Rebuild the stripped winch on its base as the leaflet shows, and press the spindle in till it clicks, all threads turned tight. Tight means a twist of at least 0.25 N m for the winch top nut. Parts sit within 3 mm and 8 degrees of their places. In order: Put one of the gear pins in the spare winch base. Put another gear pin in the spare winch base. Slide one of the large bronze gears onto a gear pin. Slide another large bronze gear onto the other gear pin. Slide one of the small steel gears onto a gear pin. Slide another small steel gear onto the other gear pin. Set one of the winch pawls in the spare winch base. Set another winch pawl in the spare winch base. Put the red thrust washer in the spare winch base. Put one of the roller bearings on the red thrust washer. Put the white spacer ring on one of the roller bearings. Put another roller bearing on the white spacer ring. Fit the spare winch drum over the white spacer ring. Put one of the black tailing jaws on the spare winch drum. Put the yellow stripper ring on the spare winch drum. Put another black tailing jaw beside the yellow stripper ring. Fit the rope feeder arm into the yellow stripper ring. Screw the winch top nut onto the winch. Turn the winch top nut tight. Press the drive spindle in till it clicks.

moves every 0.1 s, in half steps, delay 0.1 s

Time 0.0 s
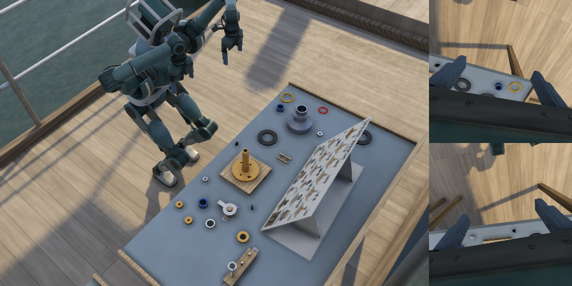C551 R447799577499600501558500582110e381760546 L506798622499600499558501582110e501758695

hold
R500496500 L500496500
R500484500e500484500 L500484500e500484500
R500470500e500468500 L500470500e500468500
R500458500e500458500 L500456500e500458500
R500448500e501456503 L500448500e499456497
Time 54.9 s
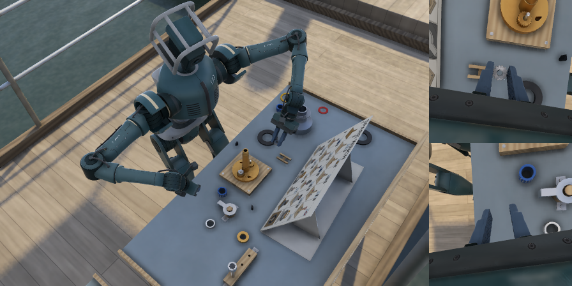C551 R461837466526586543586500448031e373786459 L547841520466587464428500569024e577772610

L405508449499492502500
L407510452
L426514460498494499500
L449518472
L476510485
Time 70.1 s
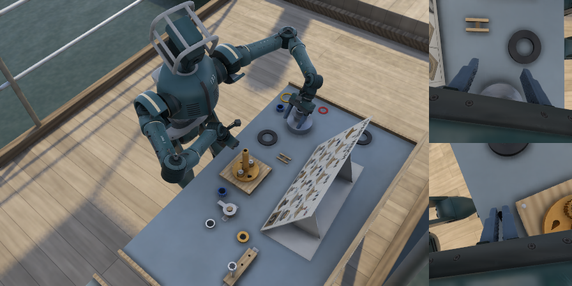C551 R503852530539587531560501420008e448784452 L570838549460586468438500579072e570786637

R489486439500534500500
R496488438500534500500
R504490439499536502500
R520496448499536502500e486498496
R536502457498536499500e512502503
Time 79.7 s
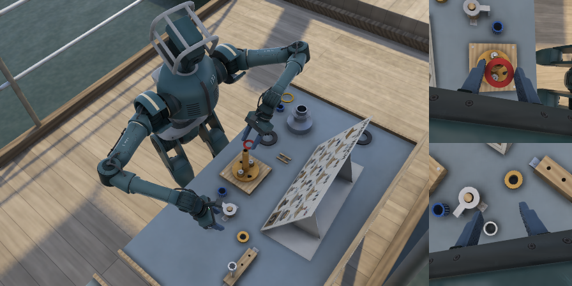C551 R487837428549587511521501402062e391783450 L517817501457584466438500579048e575769585

L494502493e498502490
Le500502500
hold
hold
hold
L504512500
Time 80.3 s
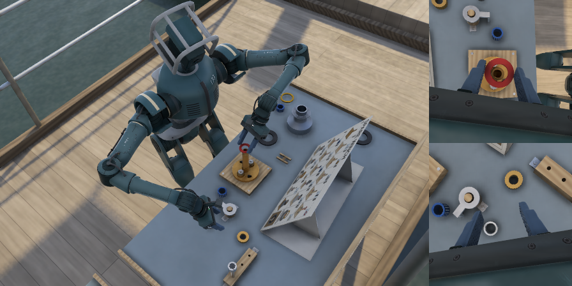C551 R487837428549586511521501402062e391783450 L514817498457583466438500579048e574769581

L504524500
L504528502
L502528501
L500542500
L500558500
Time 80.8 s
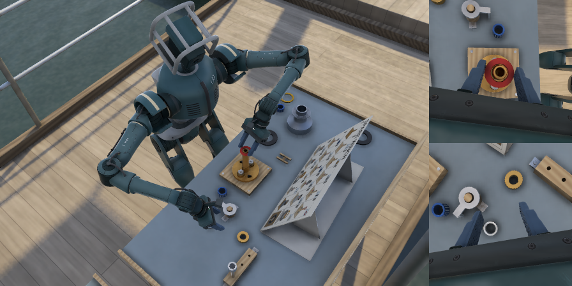C551 R487837428549586511521501402062e391783450 L515823498457583465438500579048e575772581

L500566500
L502584501
L504594502
L502566501e501522492
L502546501
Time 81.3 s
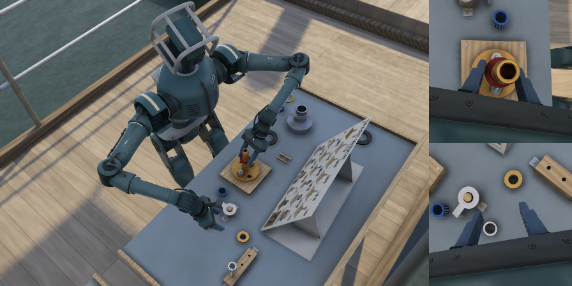C551 R487838428549587511521501402062e391783450 L515841498457584466438500579048e576780579

L502532501
hold
L502504501
L502500501
hold
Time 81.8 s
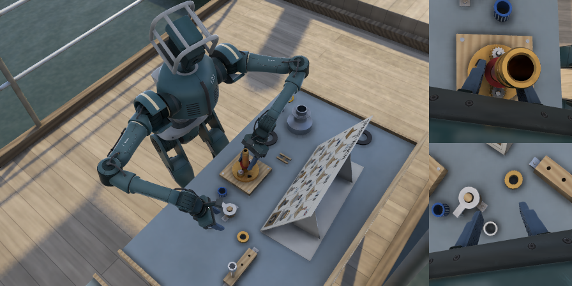C551 R487837428549586511521501402062e391783450 L515848498457583466438500579048e576783578

L502500501501500498511
hold
hold
L500498500
hold
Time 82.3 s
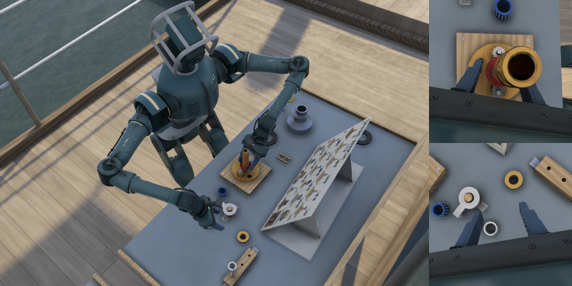C551 R487837428549586511521501402062e391783450 L515848498458584466438501579059e576782578

hold
hold
L508480506
L520458515
L531434524502496501500
L534418527502494501504
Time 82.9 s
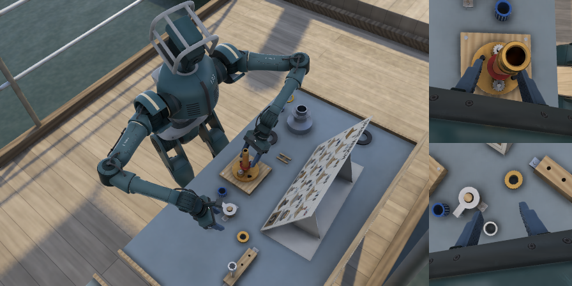C551 R487837428549586511521501402062e391783450 L518842500458584466438501578059e576781581

L524412519500494500500
L506420507501496498500
L480446485503496499500
L458472467503496499500e484468452
L434498450501494498500e474470424
